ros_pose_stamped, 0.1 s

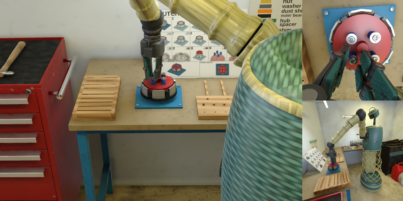R 597 -663 122, 0 1 -100, -100 3 0, 22. Base. Camera 103 688 895, 30 -80 -53, -94 -34 -3
pose: {position: {x: 0.5973, y: -0.6630, z: 0.1215}, orientation: {x: -0.697, y: 0.717, z: 0.004, w: 0.005}}
gripper: {position: 0.0224}
base: {forward: 0.0000, left: 0.0000, turn_left: 0.000}

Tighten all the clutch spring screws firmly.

pose: {position: {x: 0.5948, y: -0.6681, z: 0.1289}, orientation: {x: -0.748, y: 0.663, z: 0.000, w: 0.005}}
base: {forward: -0.0001, left: 0.0000, turn_left: 0.000}
